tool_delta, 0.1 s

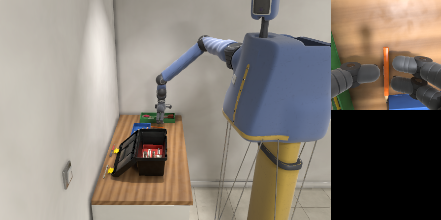R -22 1011 2118, -1 100 0, -18 0 -98, 15, tips 0 -19 158, 15 18 160, -15 18 160. Base. Camera 1061, 1 39 92, 100 -1 0

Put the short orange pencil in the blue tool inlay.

R500501511500500497501t500500500i500500500m500500500 B500500500
